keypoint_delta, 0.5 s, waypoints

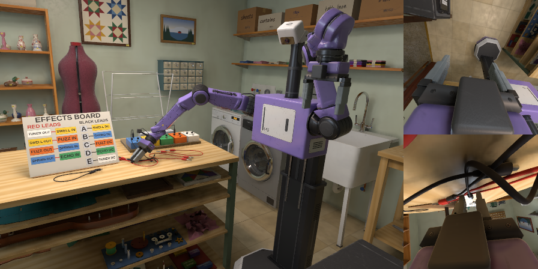R -355 530 1397, -56 67 -49, 66 0 -75, 26. L 342 110 743, 0 100 0, -51 0 86, 94. Base. Camera 1413, 1 26 97, 100 -3 0

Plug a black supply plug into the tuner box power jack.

R500500501517500481483500519 L500500500 B500500500
